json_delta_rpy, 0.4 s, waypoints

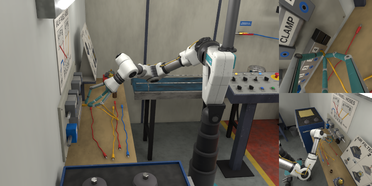R 669 -26 995, 73 10 -67, -67 -9 -74, 7, tips 0 -17 199, 5 2 196, -6 1 196. Base. Camera 427 1265 1656, -2 -91 -41, -100 0 4

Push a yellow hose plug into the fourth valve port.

{"arm": {"position": {"x": -4.7, "y": -0.4, "z": -1.5}, "rotation": {"roll": 0.0, "pitch": -0.4, "yaw": 0.1}, "grip": 0.10, "thumb": {"thumb_x": 0.0, "thumb_y": 0.1, "thumb_z": 0.0}, "index": {"index_x": -17.5, "index_y": -7.8, "index_z": -7.6}, "middle": {"middle_x": 19.3, "middle_y": -6.9, "middle_z": -8.7}}, "base": {"forward": -0.1, "left": -0.1, "turn_left": 0.0}}
